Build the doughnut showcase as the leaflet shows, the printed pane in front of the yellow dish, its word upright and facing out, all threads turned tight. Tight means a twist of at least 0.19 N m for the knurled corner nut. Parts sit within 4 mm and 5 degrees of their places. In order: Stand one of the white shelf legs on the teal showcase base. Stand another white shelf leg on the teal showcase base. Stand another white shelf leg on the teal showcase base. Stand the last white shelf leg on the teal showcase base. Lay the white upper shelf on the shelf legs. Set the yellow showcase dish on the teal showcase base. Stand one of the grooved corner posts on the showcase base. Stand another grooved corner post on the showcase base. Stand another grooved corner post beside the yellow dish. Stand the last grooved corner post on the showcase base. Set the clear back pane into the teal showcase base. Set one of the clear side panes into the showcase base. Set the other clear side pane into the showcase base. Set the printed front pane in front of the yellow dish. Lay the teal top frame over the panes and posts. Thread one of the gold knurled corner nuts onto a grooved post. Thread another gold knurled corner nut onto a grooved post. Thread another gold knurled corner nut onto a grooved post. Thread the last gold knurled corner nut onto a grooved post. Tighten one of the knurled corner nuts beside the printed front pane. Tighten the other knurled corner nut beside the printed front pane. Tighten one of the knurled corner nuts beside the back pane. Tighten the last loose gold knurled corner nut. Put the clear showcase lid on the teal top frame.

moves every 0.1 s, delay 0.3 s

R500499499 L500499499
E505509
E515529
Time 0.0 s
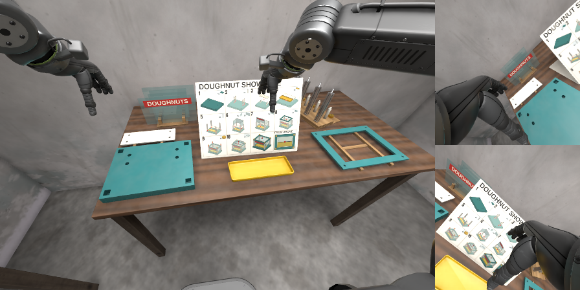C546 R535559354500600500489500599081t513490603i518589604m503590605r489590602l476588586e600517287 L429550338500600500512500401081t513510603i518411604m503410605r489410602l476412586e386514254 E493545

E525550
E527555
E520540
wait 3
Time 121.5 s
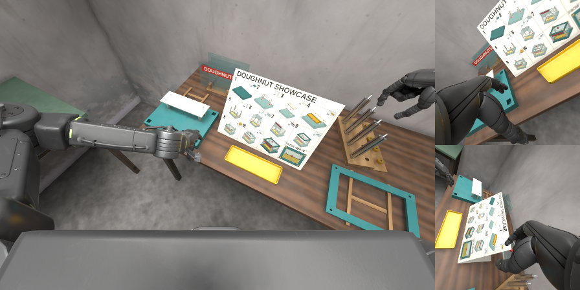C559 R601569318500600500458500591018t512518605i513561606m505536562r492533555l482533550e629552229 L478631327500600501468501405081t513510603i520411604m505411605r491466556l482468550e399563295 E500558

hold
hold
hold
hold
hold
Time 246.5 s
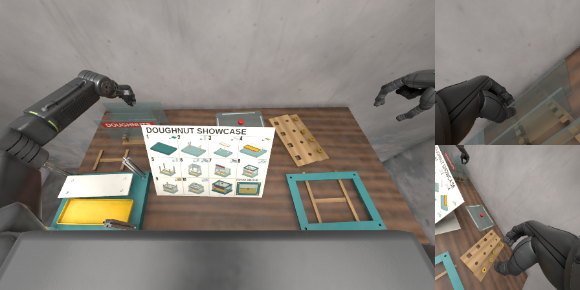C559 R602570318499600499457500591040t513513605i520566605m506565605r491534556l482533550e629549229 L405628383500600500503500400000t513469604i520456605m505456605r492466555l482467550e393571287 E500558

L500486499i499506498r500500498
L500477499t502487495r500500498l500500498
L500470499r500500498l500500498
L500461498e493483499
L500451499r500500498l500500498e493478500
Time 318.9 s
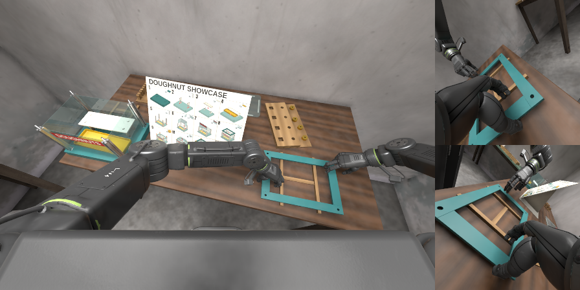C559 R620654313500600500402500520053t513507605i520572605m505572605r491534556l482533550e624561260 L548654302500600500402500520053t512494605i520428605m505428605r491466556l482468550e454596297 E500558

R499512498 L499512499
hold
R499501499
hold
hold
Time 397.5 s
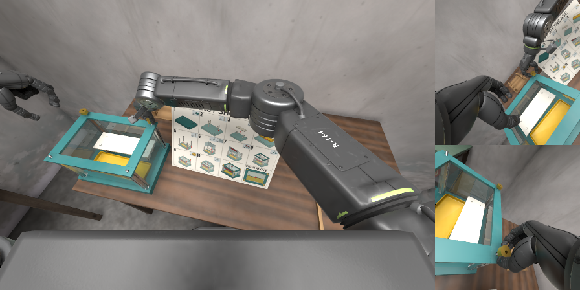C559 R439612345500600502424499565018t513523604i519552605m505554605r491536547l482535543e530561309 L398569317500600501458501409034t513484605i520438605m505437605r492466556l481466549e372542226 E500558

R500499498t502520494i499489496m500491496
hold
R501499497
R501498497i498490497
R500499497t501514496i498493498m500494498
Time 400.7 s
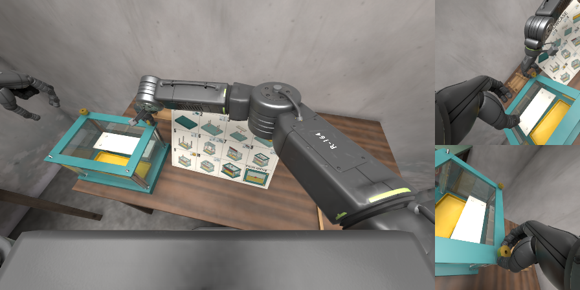C559 R438614345500600502424499565017t513522604i520551605m505553605r491536547l482535543e529562309 L398569317500600501458501409034t513484605i520438605m505437605r492466556l481466549e372542226 E500558

Rt500499500i500501500m500501500
Rt500499500
Rt500499500i499502500m500502500
Rt500498500i500502500m500502500
Rt500495500i500506500m500506500r500500501l500500501
Rt500494500i500508500m500508500r500499504l500500502
Rt500497500m500506500r500499503l501498503
Rr500498505l501498504
Rr500500503l500499502
Ri500501501r500501503l500500502
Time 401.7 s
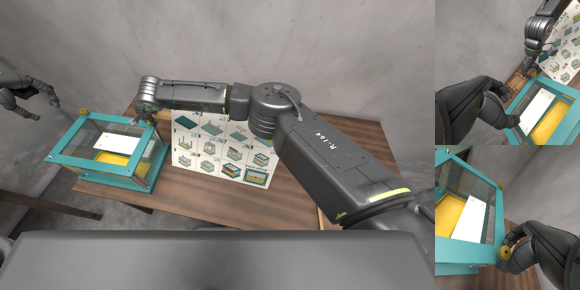C559 R438614345500600502424499565032t513515605i520560605m505561605r492536549l482535544e529562309 L398569317500600501458501409034t513484605i520438605m505437605r492466556l481466549e372542226 E500558

R501498499r500500502
R501491499i500501500l500500501
R501482499l500500501
R501468499500501500500r500499501l500500501
R501456498500502500500l500500501
R502443498500503500500l500500501
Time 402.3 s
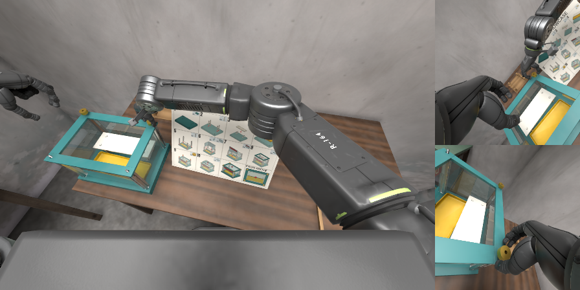C559 R438613345500600502424499565035t513515605i520563606m505563605r492535554l482533548e529562309 L398569317500600501458501409034t513484605i520438605m505437605r492466556l481466549e372542226 E500558

R503437498500503500500r500500501e499464503
R511439501500504500500l501500501e508463503
R522448504500504500500e516463505
R540466509500504500500e533473508
R555484513500504500500e548484509
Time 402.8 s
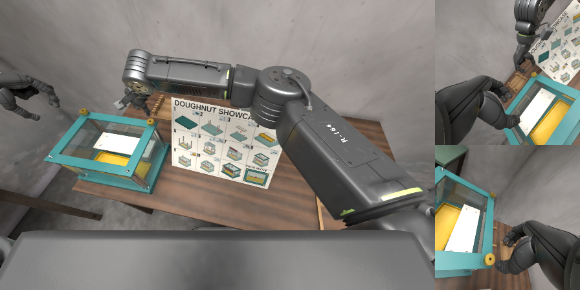C559 R439596345500600502426499567035t513515605i520563605m505563605r492534555l482533549e530553310 L398569317500600501458501409034t513484605i520438605m505437605r492466556l481466549e372542226 E500558

R565499515500504500500
R569506515499505500500
R570510513499505500500
R570511511499504500500
R570513510499504500500
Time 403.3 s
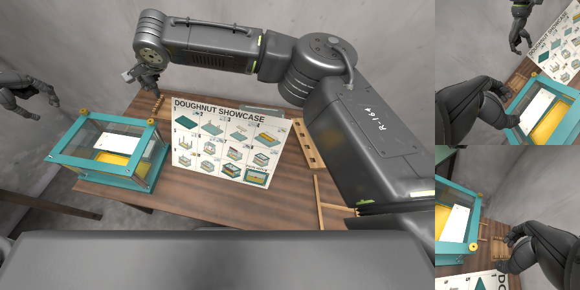C559 R454582349500600503429498571035t513515605i520563605m505563605r492534556l482533550e545543313 L398569317500600501458501409034t513484605i520438605m505437605r492466556l481466549e372542226 E500558

R570514509499504500500
R571515508499504499500
R571515507500504499500
R571516505500504499500
R571516504499505500500
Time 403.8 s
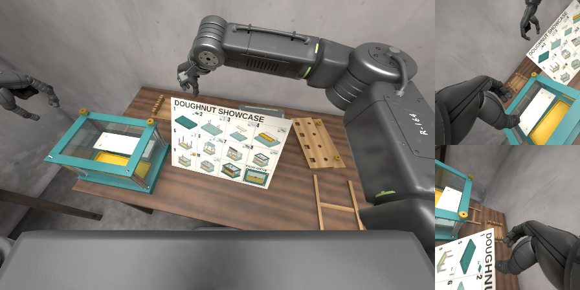C559 R481587354499600502434498575035t513515605i520563605m505563605r492534556l482533550e569547312 L398569317500600501458501409034t513484605i520438605m505437605r492466556l481466549e372542225 E500558

R571516502499505500500
R571516501499505500500e546505471
R570516499499504499500
R570517498500504499500
R569517497500504499500
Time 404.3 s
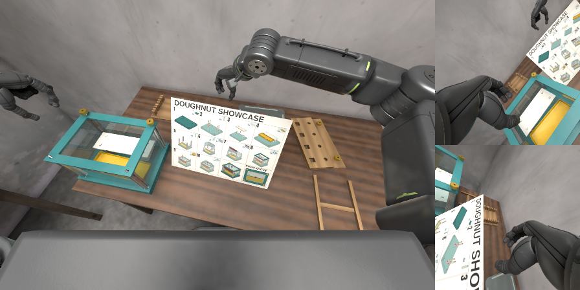C559 R510593357500600502439498579035t513515605i520563605m505563605r492534556l482533550e592552303 L398569317500600501458501409034t513484605i520438605m505437605r492466556l481466549e372542225 E500558

R569517495500504500500
R569517494499505500500
R569517493500505500500
R569518491500505500500e527500461
R568518490500504500500e525498460
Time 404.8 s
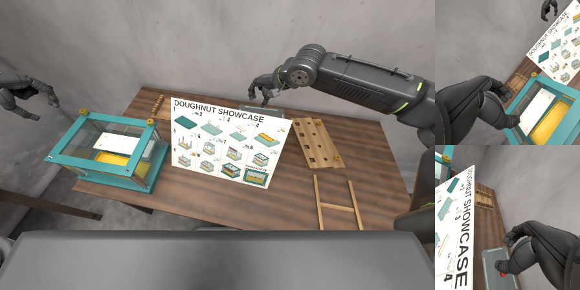C559 R538600356500600502444499583035t513515605i520563605m505563605r492534556l482533550e609554289 L398569317500600501458501409034t513484605i520438605m505437605r492466556l481466549e372542225 E500558

R568518489499504500500
R568518488499504500500
R567519486499505499500
R567519485500505499500
R566519483500505499500
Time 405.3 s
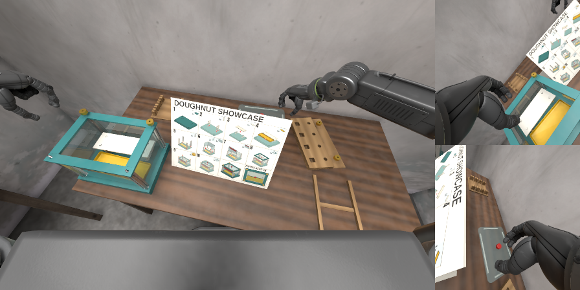C559 R565607353500600502449499586035t513515605i520563605m505563605r492534556l482533550e621555272 L398569317500600501458501409034t513484605i520438605m505437605r492466556l481466549e372542226 E500558

R566519482500504500500
R565520481500504500500
R565520480500504500500
R564521479500505500500
R564522478500505499500
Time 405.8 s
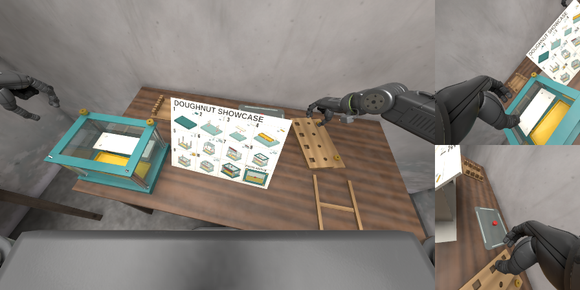C559 R592616348500600501454499589035t513515605i520563605m505563605r492534556l482533550e626554258 L398569317500600501458501409034t513484605i520438605m505437605r492466556l481466549e371542226 E500558

R563523477500505499500
R561526477500504499500
R552534479500504500500
R541543483500504500500
R525553489500505499500
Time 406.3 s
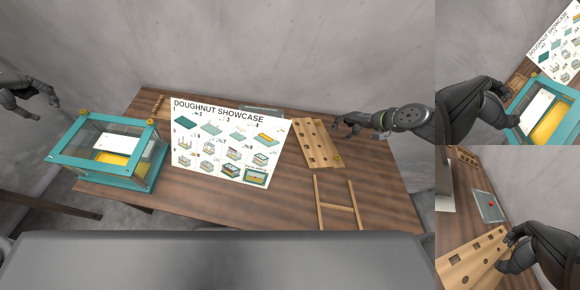C559 R619625339500600501460499592035t513515605i520563605m505563605r492534556l482533550e628554250 L398569317500600501458501409034t513484605i520438605m505437605r492466556l481466549e371542226 E500558

R513559495500505499500e493524523
R504555498
R501544499
R499528499
hold
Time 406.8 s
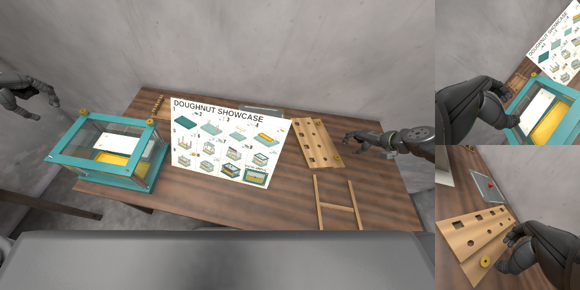C559 R634643334499600500466499594035t513515605i520563605m505563605r492534556l482533550e627559253 L398569318499600501458501409034t513484605i520438605m505437605r492466556l481466549e371542226 E500558

hold
hold
hold
hold
hold
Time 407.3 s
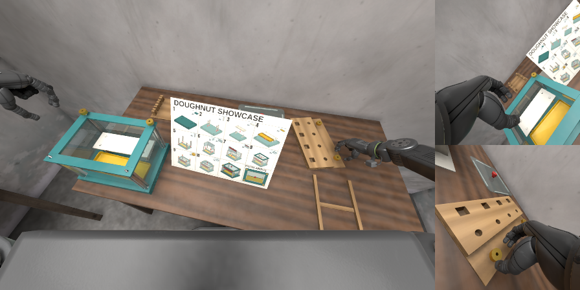C559 R635654333500600500467500594035t513515605i520563605m505563605r492534556l482533550e625565257 L398569317499600501458501409034t513484605i520438605m505437605r492466556l481466549e371542226 E500558

hold
R499499500
hold
hold
R499500499
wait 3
R500506498
R500512498500501500500
R499517498e495516502
R500516498
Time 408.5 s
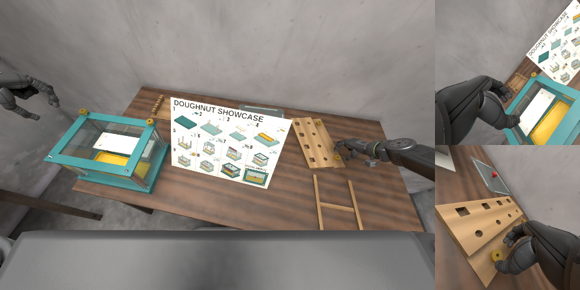C559 R634655334500600500467500594035t513515605i520563605m505563605r492534556l482533550e625565257 L398569317499600501458501409034t513484605i520438605m505437605r492466556l481466549e371542226 E500558

R500512498
hold
hold
hold
hold
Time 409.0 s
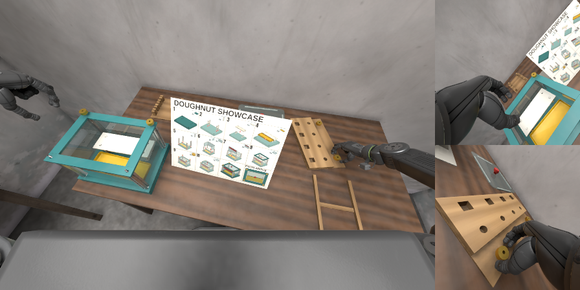C559 R634660333500600500468500595035t513515605i520563605m505563605r492534556l482533550e623570258 L398569317500600501458501409034t513484605i520438605m505437605r492466556l481466549e371542226 E500558

Rt500506500i500496500m500495500
hold
Ri500496500m500495500
Rt500505500i500496500m500495500
Rt500505500i500496500m500495500
Rt500505500i500496500m500495500
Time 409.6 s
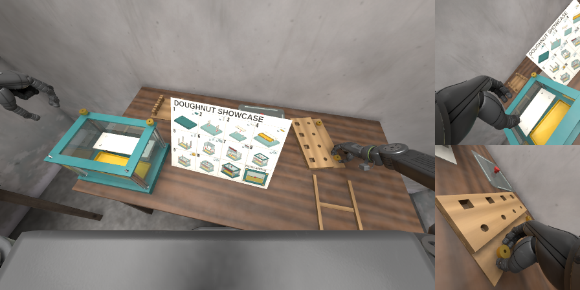C559 R634661333500600500468500595026t513520605i520560605m505559605r492534556l482533550e623571258 L398569317499600501458501409034t513484605i520438605m505437605r492466556l481466549e371542226 E500558

Rt500500499i500496500m500500499
Rt500503499i500499500m500498499
Rt501509497i500498499m500495498r500500499
Rt501515496i499496499m499493498r500500497l500500498
R499494499t501513497
R499484499
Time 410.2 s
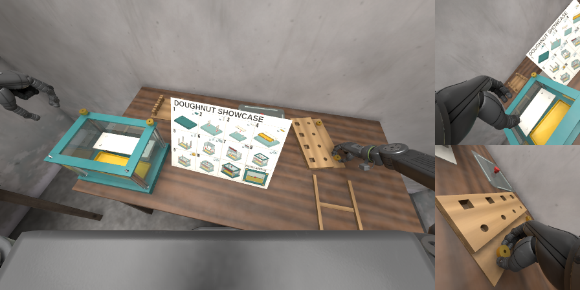C559 R634661333500600500468500595021t513522605i520555605m506556605r492534556l482533550e623571258 L398569317500600501458501409034t513484605i520438605m505437605r492466556l481466549e371542226 E500558

R491473501r500500498l501500498
R479463505500499500500r500500498
R463458508500498500500t500511497i500495498m500492497r500500498l501500498
R452456511500497501500t500513496i500494498r500500498l500500498
R445457513500497501500t500514496i500493498m500491497r500500498
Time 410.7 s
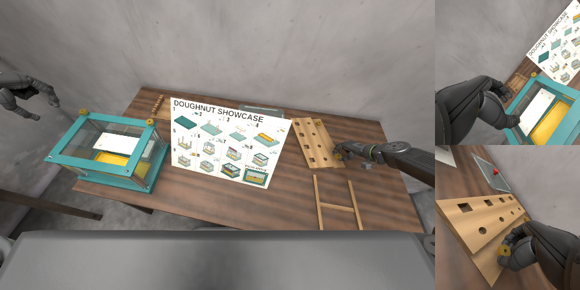C559 R633657333500600500468500595019t513524604i519556605m505555606r492534553l482533547e624568257 L398569317499600501458501409034t513484605i520438605m505437605r492466556l481466549e371542226 E500558

R442459513500497501500t500515495r500500498l500500498
R441460514500497500500r500501498l500501498
R441461514500497500500
R440462514500497500500t500515496m500491496
R440463514500497501500
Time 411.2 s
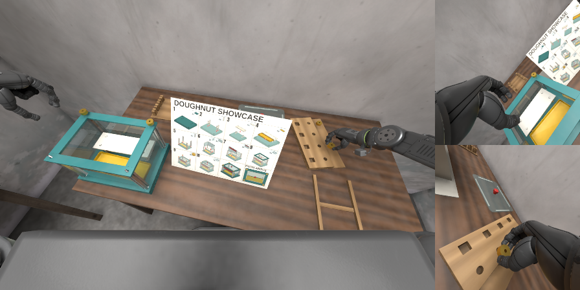C559 R615641338500600500465500594018t513524604i520555605m505555606r492534550l482533545e627558254 L398569317499600501458501409034t513484605i520438605m505437605r492466556l481466549e371542226 E500558

R440463514500497501500i498494498r499501499l500501500
R440464514500497501500
R439464514500497500500e491496529
R439464514500497500500e489496532
R439464514501497500500
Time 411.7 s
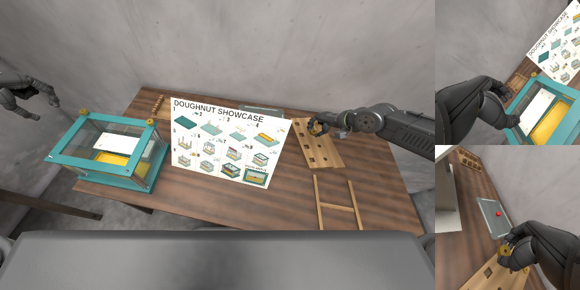C559 R591625344500600500461500592018t513524605i520554605m505555605r492535548l482534543e626556258 L398569317499600501458501409034t513484605i520438605m505437605r492466556l481466549e371542226 E500558

R439465514500497501500
R439465514500497501500
R439465514500497501500
R439465514501497500500
R439466514501497500500
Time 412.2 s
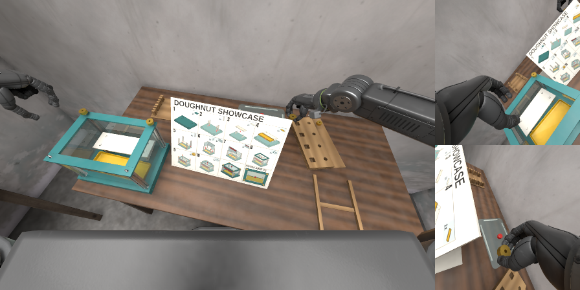C559 R566611350500600500457500590018t512524605i519554605m505555605r491535548l482535543e622555270 L398569317499600501458501409034t513484605i520438605m505437605r492466556l481466549e371542226 E500558

R439466514501497500500e464489544
R440467513500497501500e463486541
R446470512500497501500e465487535
R456475509
R469483506
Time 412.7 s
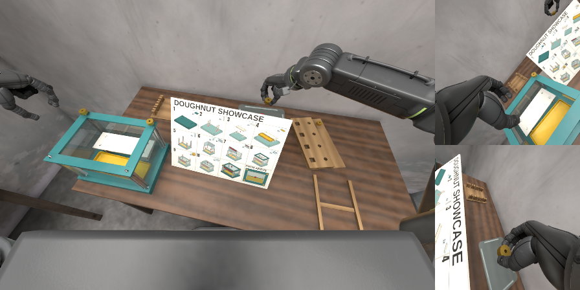C559 R541597356500600500453500588018t512524605i519554605m505555605r491535548l482535543e611553287 L398569317499600501458501409034t513484605i520438605m505437605r492466556l481466549e372542226 E500558

R484490502
hold
R500498499
hold
hold
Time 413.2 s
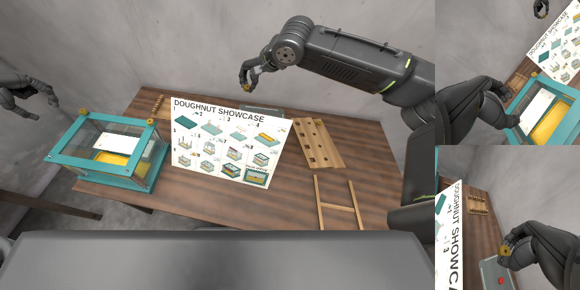C559 R524588360500600500451500587018t512524605i519554605m505555605r491535548l482535543e599549298 L398569317500600501458501409034t513484605i520438605m505437605r492466556l481466549e372542225 E500558

hold
hold
R502500498
R503500498
hold
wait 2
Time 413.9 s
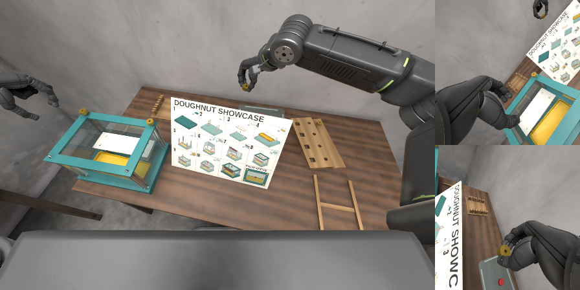C559 R524587360499600500451500587018t512524605i519554605m505555605r491535548l482535543e599549299 L398569317500600501458501409034t513484605i520438605m505437605r492466556l481466549e372542226 E500558

R501499499
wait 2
B500501506
B501501516
B501502528
B502503540
B502505551
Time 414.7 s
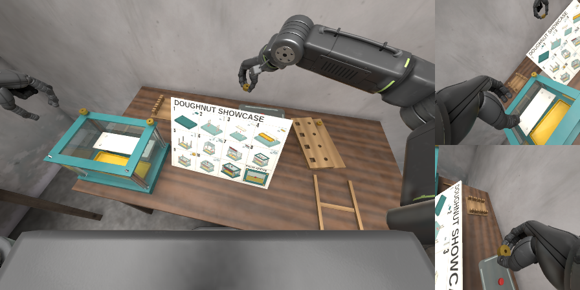C559 R524588360499600500451500587018t512524605i519554605m505555605r491535548l482535543e599549298 L398569317500600501458501409034t513484605i520438605m505437605r492466556l481466549e371542226 E500558

B503506560
B503506567
B503507573
B503507578
B503507581
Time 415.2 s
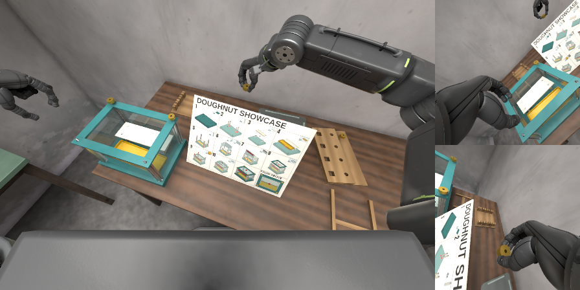C559 R524588360499600500451500587018t512524605i519554605m505555605r491535548l482535543e599549298 L398569317499600501458501409034t513484605i520438605m505437605r492466556l481466549e371542225 E500558

B503507583
B504508581
B504507578
B503507573
B502506568
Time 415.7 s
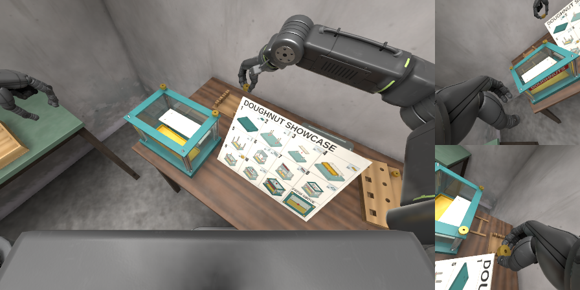C559 R524588360499600500451500587018t512524605i519554605m505555605r491535548l482535543e599549298 L398569317500600501458501409034t513484605i520438605m505437605r492466556l481466549e372542225 E500558

B502506559
B502504550
B502503539
B502502528
B501502516
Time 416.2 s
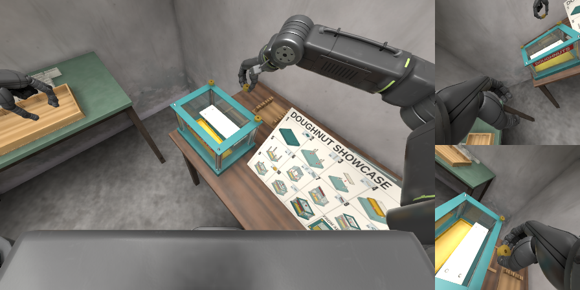C559 R524588360499600500451500587018t512524605i519554605m505555605r491535548l482535543e600549298 L398569317500600501458501409034t513484605i520438605m505437605r492466556l481466549e372542225 E500558

Rt499515495m501492497r500501499
hold
hold
hold
hold
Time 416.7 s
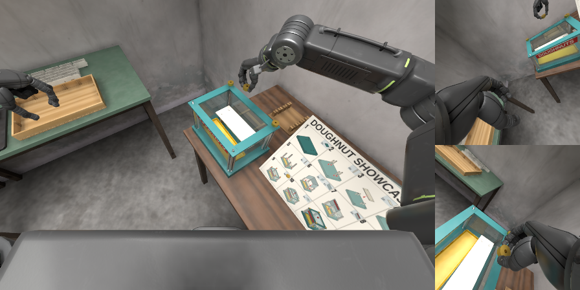C559 R524588360499600500451500587018t512524605i519554605m505555605r491536547l482535543e599549298 L398569317500600501458501409034t513484605i520438605m505437605r492466556l481466549e372542225 E500558

hold
Rt502515496m499491497
hold
hold
R486502502500499500500
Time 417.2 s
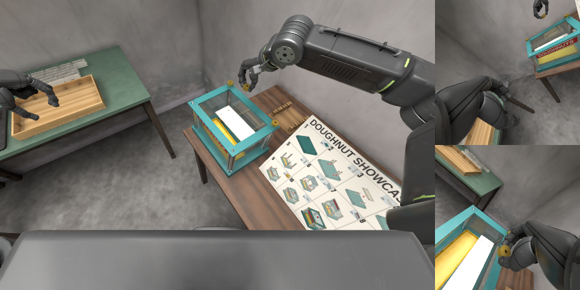C559 R524588360499600500451500587018t511524604i519554605m506555606r491536547l482535543e599549298 L398569317500600501458501409034t513484605i520438605m505437605r492466556l481466549e372542226 E500558

R470505506
R452509510501498500500
R441512512501497500500t503516495
R435514513502496500500e446506526
R433515513502496500500e441505524
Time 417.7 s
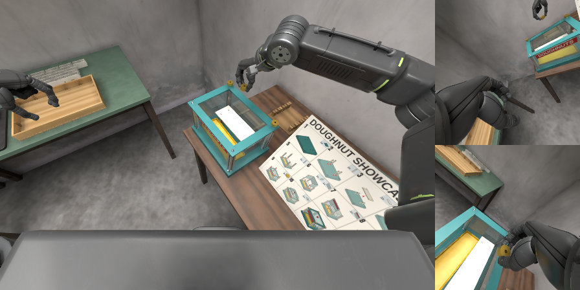C559 R520588361499600500450500587018t511524605i519554605m505555606r491536547l482535543e596549301 L398569317499600501458501409034t513484605i520438605m505437605r492466556l481466549e371542226 E500558

R434517513502497500500
R435520513502497500500
R439526512502497500500
R445531511502497500500
R461533507502497500500
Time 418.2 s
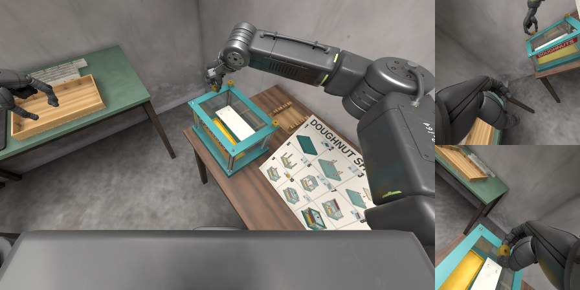C559 R495594367500600501446499584018t513524605i519555605m505555606r491536547l482535543e575551311 L398569317500600501458501409034t513484605i520438605m505437605r492466556l481466549e372542225 E500558

R478531503
R492522500
hold
Rt500515495
hold
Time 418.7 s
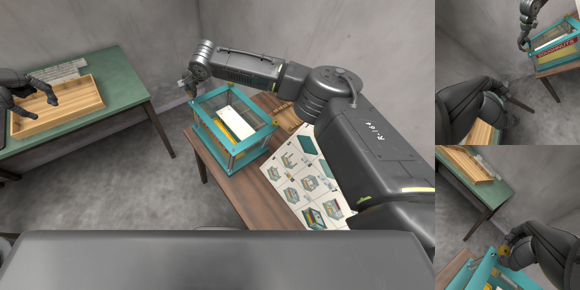C559 R476604371501600502443499582018t513524605i519555605m505555606r491536547l482535543e554557313 L398568317500600501458501409034t513484605i520438605m505437605r492466556l481466549e372542226 E500558

hold
hold
hold
R501500499
R501502499
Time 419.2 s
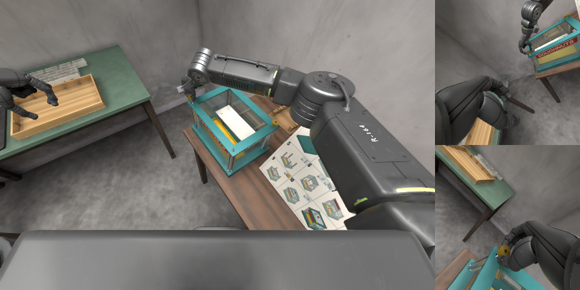C559 R474609371501600503443498582018t512524604i519555605m505555606r491536547l482535543e553559313 L398568317500600501458501409034t513484605i520438605m505437605r492466556l481466549e372542226 E500558

R501503499500500499500
R501504499
R501504499
R501504499
R501503499
R502504499
